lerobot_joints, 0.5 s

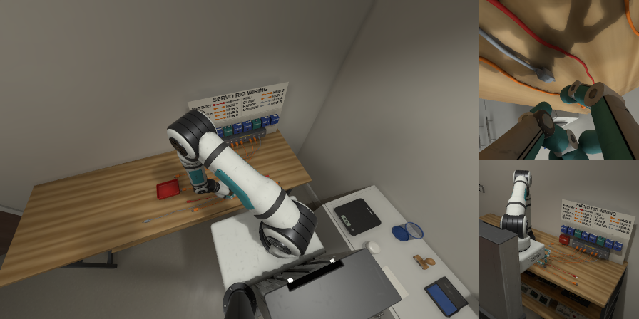R joints -35 57 117 129 -45 -7, 393 65 52, 1 -66 -75, 1 -75 66, 38, tips 0 28 100, 15 -5 147, 16 22 108, -15 20 107, -16 -5 147. Torso joints 875. Camera 10 165 949, 53 -19 -83, -33 -95 0
{"j1.pos": -34.8, "j2.pos": 57.2, "j3.pos": 116.7, "j4.pos": 128.9, "j5.pos": -44.8, "j6.pos": -7.1, "grip.pos": 24, "thumb_x.pos": 0.0, "thumb_y.pos": 28.2, "thumb_z.pos": 99.7, "index_x.pos": 15.4, "index_y.pos": -5.3, "index_z.pos": 146.9, "middle_x.pos": 16.1, "middle_y.pos": 21.6, "middle_z.pos": 107.9, "ring_x.pos": -15.3, "ring_y.pos": 20.5, "ring_z.pos": 107.2, "little_x.pos": -15.6, "little_y.pos": -5.3, "little_z.pos": 147.2, "t1.pos": 874.8}

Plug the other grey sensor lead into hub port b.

{"j1.pos": -34.5, "j2.pos": 62.4, "j3.pos": 113.2, "j4.pos": 127.8, "j5.pos": -43.4, "j6.pos": -5.2, "grip.pos": 24, "thumb_x.pos": 0.0, "thumb_y.pos": 28.2, "thumb_z.pos": 99.7, "index_x.pos": 15.6, "index_y.pos": -5.4, "index_z.pos": 147.0, "middle_x.pos": 16.1, "middle_y.pos": 21.7, "middle_z.pos": 107.9, "ring_x.pos": -15.4, "ring_y.pos": 20.6, "ring_z.pos": 107.4, "little_x.pos": -15.8, "little_y.pos": -5.3, "little_z.pos": 147.2, "t1.pos": 874.8}
